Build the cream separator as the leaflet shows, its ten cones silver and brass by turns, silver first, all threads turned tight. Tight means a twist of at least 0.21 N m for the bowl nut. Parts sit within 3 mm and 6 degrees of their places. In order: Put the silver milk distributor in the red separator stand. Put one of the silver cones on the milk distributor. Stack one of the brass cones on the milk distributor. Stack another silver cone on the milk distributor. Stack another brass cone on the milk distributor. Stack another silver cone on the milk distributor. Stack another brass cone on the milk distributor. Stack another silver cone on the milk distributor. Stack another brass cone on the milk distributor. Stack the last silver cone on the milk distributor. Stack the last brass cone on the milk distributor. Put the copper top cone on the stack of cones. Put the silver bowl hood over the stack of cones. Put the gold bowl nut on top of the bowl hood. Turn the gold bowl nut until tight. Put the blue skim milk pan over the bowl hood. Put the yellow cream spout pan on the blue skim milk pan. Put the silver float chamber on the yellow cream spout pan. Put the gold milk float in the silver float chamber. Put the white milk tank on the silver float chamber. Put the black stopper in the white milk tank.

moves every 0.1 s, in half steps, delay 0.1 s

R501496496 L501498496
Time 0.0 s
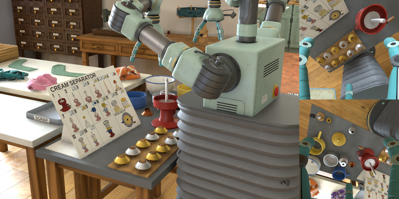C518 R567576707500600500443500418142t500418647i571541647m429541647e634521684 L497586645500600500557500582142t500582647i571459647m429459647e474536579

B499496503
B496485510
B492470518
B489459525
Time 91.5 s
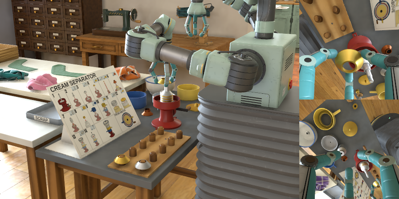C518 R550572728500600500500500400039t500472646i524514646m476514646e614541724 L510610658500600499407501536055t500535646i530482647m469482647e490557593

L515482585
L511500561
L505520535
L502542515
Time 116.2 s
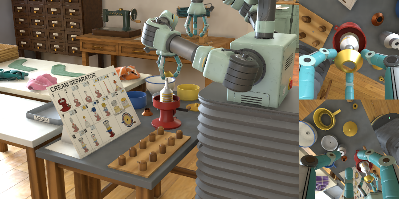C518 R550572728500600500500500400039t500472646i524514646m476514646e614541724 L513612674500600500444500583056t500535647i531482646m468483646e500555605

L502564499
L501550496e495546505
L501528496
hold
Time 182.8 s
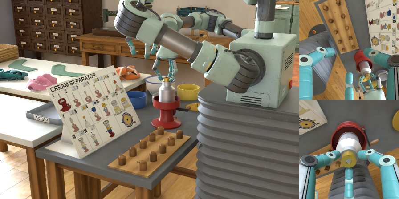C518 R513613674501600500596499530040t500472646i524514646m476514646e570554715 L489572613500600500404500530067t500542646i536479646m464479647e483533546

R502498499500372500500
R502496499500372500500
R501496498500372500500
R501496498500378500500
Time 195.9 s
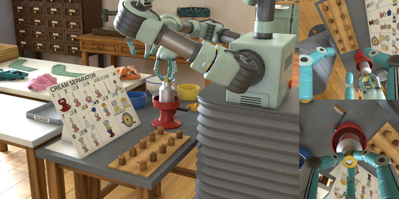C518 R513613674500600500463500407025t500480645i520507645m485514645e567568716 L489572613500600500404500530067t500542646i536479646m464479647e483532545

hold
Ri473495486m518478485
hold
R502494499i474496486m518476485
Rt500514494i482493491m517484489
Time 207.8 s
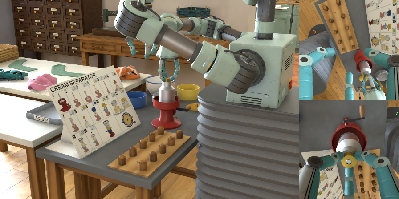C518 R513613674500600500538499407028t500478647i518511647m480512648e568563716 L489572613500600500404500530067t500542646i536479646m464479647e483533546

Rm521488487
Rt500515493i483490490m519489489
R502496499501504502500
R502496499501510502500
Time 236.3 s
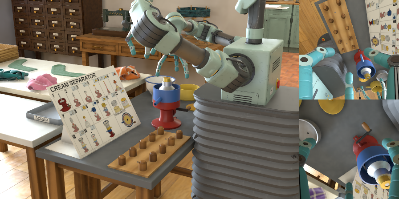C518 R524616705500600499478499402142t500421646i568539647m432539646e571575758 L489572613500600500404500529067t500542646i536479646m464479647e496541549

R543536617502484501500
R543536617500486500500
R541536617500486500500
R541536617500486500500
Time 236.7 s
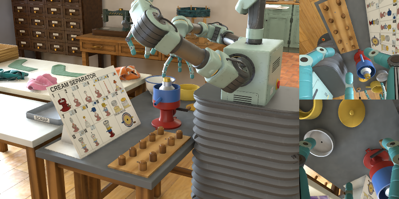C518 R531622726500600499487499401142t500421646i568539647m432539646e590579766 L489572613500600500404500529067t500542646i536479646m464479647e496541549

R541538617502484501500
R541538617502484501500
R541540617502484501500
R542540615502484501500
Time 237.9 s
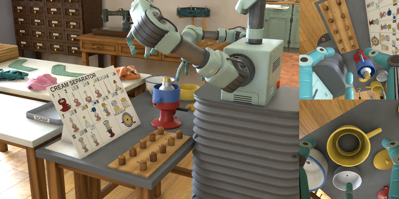C518 R547639771500600499509499400142t500421646i568539647m432539646e618584771 L489572614500600500404500529067t500542646i536479646m464479647e496541549

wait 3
R499496496
R497496495
hold
hold
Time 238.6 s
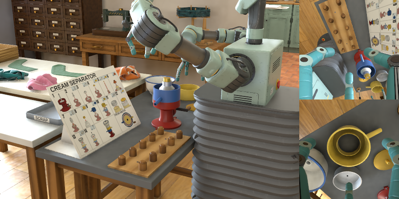C518 R547639771500600499508499400142t500421646i568539647m432539646e617584771 L489572614500600500404500529067t500542646i536479646m464479647e496541549

hold
R502510499
R502524499
R502542499
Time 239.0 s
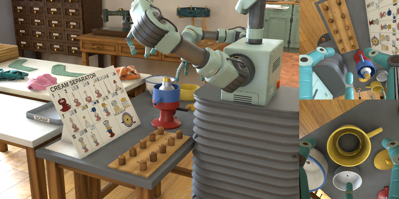C518 R547640771500600499508499400142t500421646i568539647m432539646e618585771 L489572613500600500404500529067t500542646i536479646m464479647e496541549

R500552500
R500558500502498501500
R501556498
R501548498
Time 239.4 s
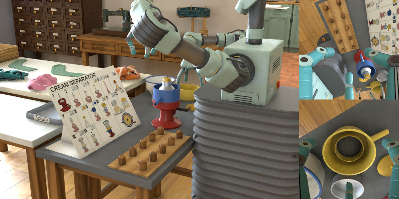C518 R547650771500600500509500400142t500421646i568539647m432539646e617589771 L489572614500600500404500529067t500542646i536479646m464479647e496541549

R502536499500500500500
R501520498
hold
hold
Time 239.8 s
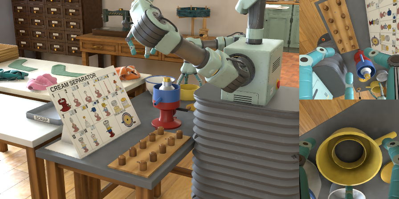C518 R547655771500600500509500400142t500421646i568539647m432539646e617591771 L489572614500600500404500529067t500542646i536479646m464479647e496541549

hold
Rt500505500i496498500m504498500
Rt500513500i489494500m511494500
hold
Rt500509500i490494500m510494500
Rt500505500i501500500m504498500
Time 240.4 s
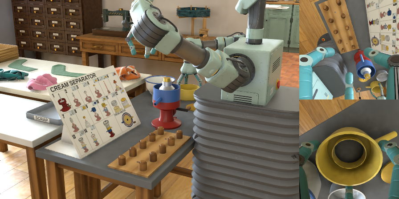C518 R547655771500600500509500400120t500432647i559534647m441534647e617591771 L489572614500600500404500529067t500542646i536479646m464479647e496541549

R502496499t500498501i494496501m506496501
Rt500508503i481489502m518490502
Rt500518503i468482500m530482500
R501494498t500522502i467483499m532483499
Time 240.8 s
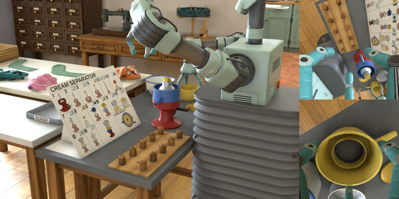C518 R547655771500600500509500400117t500432648i558532647m443532647e617591771 L489572613500600500404500529067t500542646i536479646m464479647e496541549

R499482496500496500500
R497464489500492500500
R490440468500480500500
R483424446500470500500
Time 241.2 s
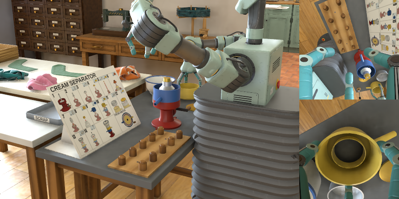C518 R546651770500600500514500401116t500432648i557532647m443531647e617589771 L489572614500600500404500529067t500542646i536479646m464479647e496541549

R477412423500460500500
R473410408500454500500
R469410401500450500500
R468412396500450500500
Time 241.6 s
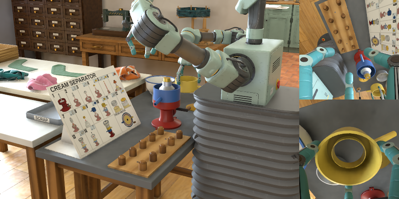C518 R541636756500600500539500408116t500432648i557532647m443532647e610583771 L489572614500600500404500529067t500542646i536479646m464479647e496541549

R466414394500450500500
R467416392500450500500
R467418392500450500500i469482498
R467418392500450500500
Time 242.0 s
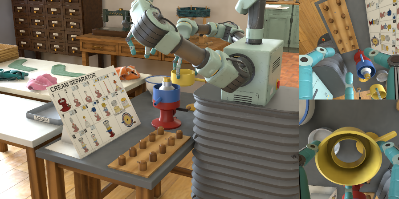C518 R535622737500600500564500424116t500432648i557532647m443532647e597575768 L489572613500600500404500529067t500542646i536479646m464479647e496541549

R465420391500450500500
R465422389500450500500
R466426387498450499500
R466428387498450499500
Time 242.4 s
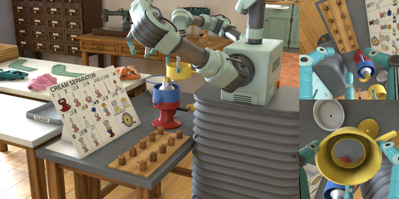C518 R528609719500600501584500446116t500432648i558532647m443532647e582565761 L489572613500600500404500529067t500542646i536479646m464479647e496541549

R465430385498450499500
R465432385500450500500
R463438382500450500500
R463442382499450502500
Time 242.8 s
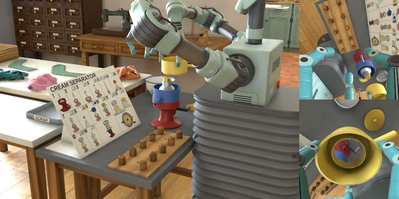C518 R521598699501600500597499474116t500432648i558532647m443532647e567555749 L489572613500600500404500529067t500542646i536479646m464479647e496541549

R465452385499452502500
R467464390499456502500
R473486408500462500500
R480504428500470500500
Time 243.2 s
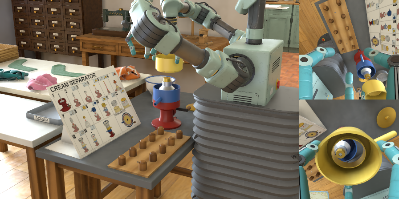C518 R515592680500600501600500501116t500432648i558532647m443532647e555548735 L489572613500600500404500529067t500542646i536479646m464479647e496541549

R487520455498478499500
R494528476498482501500
R499520489
R503510497
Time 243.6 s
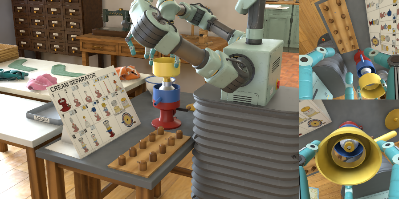C518 R513596674500600500599500513116t500432648i558532647m443532647e551551731 L489572613500600500404500529067t500542646i536479646m464479647e496541549

hold
hold
hold
hold
hold
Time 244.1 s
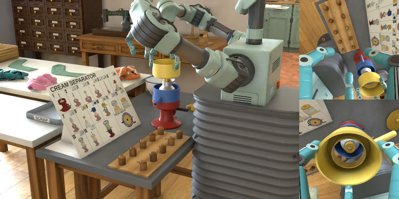C518 R513597673500600500599500513116t500432648i558532647m443532647e551551731 L489572613500600500404500529067t500542646i536479646m464479647e496541549

hold
R505496503t500520501i468483498m531483498
R505496505
hold
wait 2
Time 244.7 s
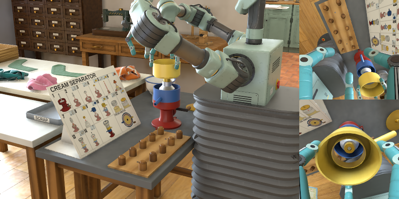C518 R513597674500600500599500513116t500432648i558532647m443531647e551551732 L489572613500600500404500529067t500542646i536479646m464479647e496541549

R504510499
R507524498
R507544498
R506556500
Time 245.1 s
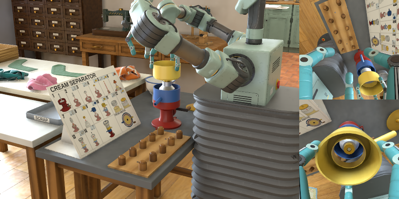C518 R513601674500600500599500513116t500432648i558532647m443531647e550554732 L489572613500600500404500529067t500542646i536479646m464479647e496541549

R504554501
R504546501
R502532501500500500500
R504524501
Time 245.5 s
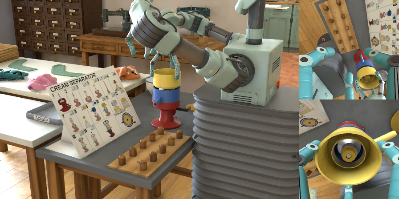C518 R513610674500600500599500513116t500432648i558532647m443531647e549560734 L489572613500600500404500529067t500542646i536479646m464479647e496541549

R504514501
hold
hold
R502500501t500514502i476486500m523486500
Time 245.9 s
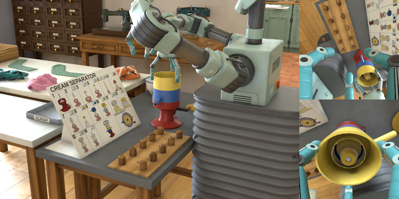C518 R514612674500600500599500513117t500432648i558532647m443531647e548561734 L489572613500600500404500529067t500542646i536479646m464479647e496541549

Rt500505501i492495501m508495501
Rt500499500i501500500m499500500
Rt500498500i502501500m498501500
Rt500497500i503502500m498502500
Rt500496500i503502500m497502500
Rt500491499i508506500m491506500
Rt500493499m492506500 L504496501
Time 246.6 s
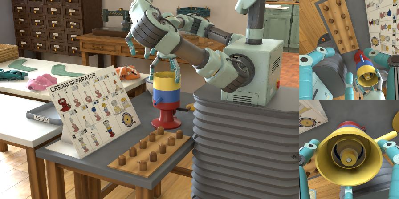C518 R513612674500600500599500513126t500427648i562534647m439534647e548561734 L489572613500600500404500529067t500542646i536479646m464479647e496541549

hold
hold
hold
hold
hold
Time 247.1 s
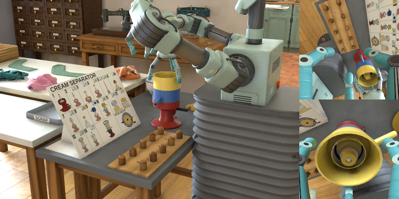C518 R513612674500600500599500513142t500421647i568539647m432539647e548561734 L489572613500600500404500529067t500542646i536479646m464479647e496540549

hold
R504494501
R504480501
R503462503
R506450508
R512446518
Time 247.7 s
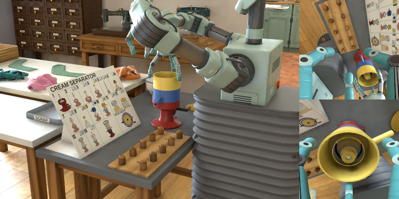C518 R514607674500600500599500513142t500421647i568539647m432539647e549558734 L489572613500600500404500529067t500542646i536479646m464479647e496540549

R521456537
R528470557
R534492582
R536510599
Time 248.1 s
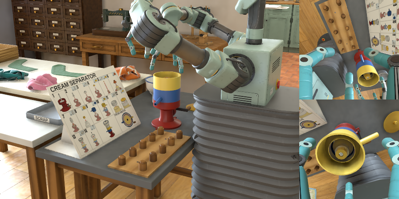C518 R517602682500600500599500513142t500421647i568539647m432539647e557554740 L489572613500600500404500529067t500542646i536479646m464479647e496540549

R533528610
R527542615
R519552615
R513560615
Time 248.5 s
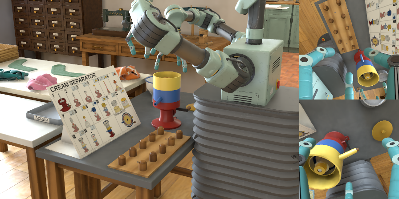C518 R522608702500600499599500513142t500421647i568539647m432539647e570559753 L489572613500600500404500529067t500542646i536479646m464479647e496541549

R505564611
R498568609
R490572605
R485574604502500501500
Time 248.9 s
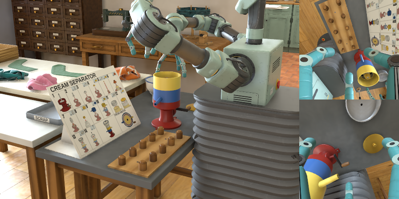C518 R522620721500600499599500513142t500421647i568539647m432539647e580567761 L489572613500600500404500529067t500542646i536479646m464479647e496541549

R482578599
R477580595
R472584590
R469586585
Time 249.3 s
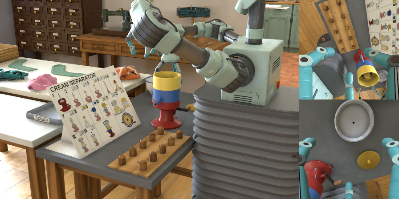C518 R518634738501600500599500513142t500421647i568539647m432539647e584575764 L489572613500600500404500529067t500542646i536479646m464479647e496541549

R469582570
R473576555
R481562534
R489546520
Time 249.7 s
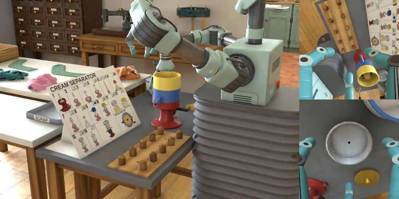C518 R513648749501600500599499513142t500421647i568539647m432539647e582582764 L489572613500600500404500529067t500542646i536479646m464479647e496540549

R496526507
hold
hold
hold
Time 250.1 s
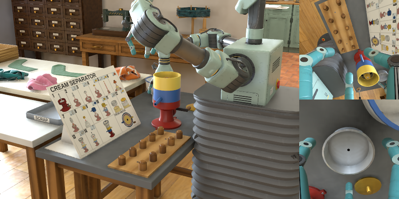C518 R512652750500600500599500513142t500421647i568539647m432539647e581584764 L489572613500600500404500529067t500542646i536479646m464479647e496540549

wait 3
R501496498
hold
hold
R501514496
R501532496
R501544496
R502542499
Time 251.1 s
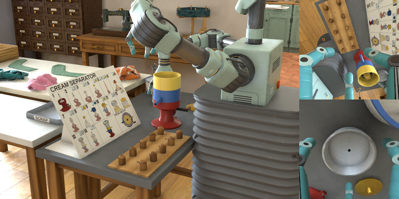C518 R512655749500600500599500513142t500421647i568539647m432539647e581587763 L489572613500600500404500529067t500542646i536479646m464479647e496540549

R502528499
hold
hold
hold
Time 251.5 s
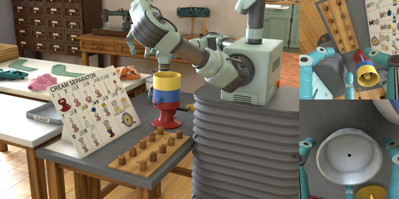C518 R512660749500600500599500513142t500421647i568539647m432539647e581589763 L489572613500600500404500529067t500542646i536479646m464479647e496540549

Rt500505500i497498500m503498500
Rt500513500i490494500m510494500
hold
Rt500509500i491495500m509495500
Rt500505500i499500500m508496500
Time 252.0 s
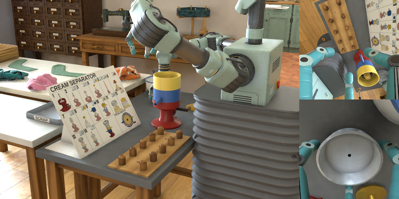C518 R512660749500600500599500513121t500432647i560534647m441534647e581589763 L489572613500600500404500529067t500542646i536479646m464479647e496540549

Rt500498501i494497501m505497501
Rt500507503i481490502m517491502
Rt500518502i469482500m528484500
R500494500t500521501i468482499m530484499
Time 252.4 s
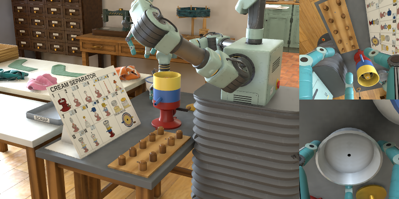C518 R512660749500600500599500513117t500432648i558533647m443532647e581589763 L489572613500600500404500529067t500542646i536479646m464479647e496540549

R500480500t500521501
R501460498
R501430496m530484499
R502404492
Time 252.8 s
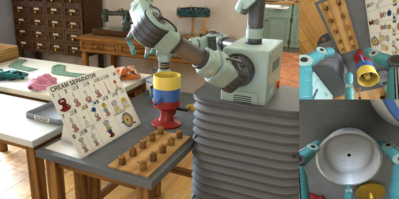C518 R512655749500600500599500513116t500433648i558533647m443532647e581586763 L489572614500600500404500529067t500542646i536479646m464479647e496540549

R504384486
R503372480
R501368471
R502370461
